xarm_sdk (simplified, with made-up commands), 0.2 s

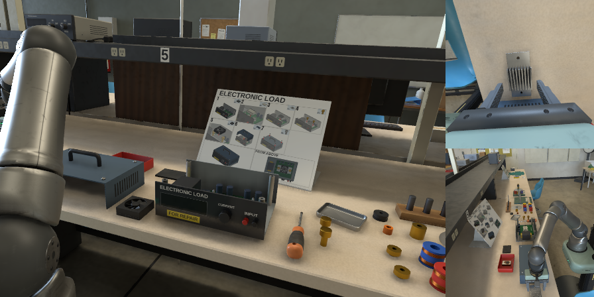R 440 458 67, 0 0 -100, 100 0 0, 72. Base. Camera -194 -362 388, 91 28 -30, 31 -95 6
arm.set_servo_cartesian([440.3, 457.8, 66.7, -179.8, 0.1, 89.8])
arm.set_gripper_position(557)
base.move(0.0, 0.0, 0.0)

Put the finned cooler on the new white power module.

arm.set_servo_cartesian([440.5, 458.8, 54.7, -179.8, 0.1, 89.8])
base.move(-0.1, 0.0, 0.0)
